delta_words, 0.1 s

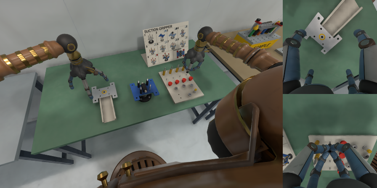R 377 676 691, 0 100 1, -47 1 -89, 10, tips 0 -14 177, 14 0 177, -1 15 177, -15 0 177. L -335 606 488, 0 100 0, 30 0 -95, 195, tips 0 110 179, 110 0 179, 0 -110 179, -110 0 179. Camera 769, 0 83 55, 100 0 0

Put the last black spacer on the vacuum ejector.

R left 7 up 46 near 4 tipaway 0 close 10t500512493i479500488m500482490r519500489 L right 0 tipaway 0t500500500i500501500m500500500r500500500
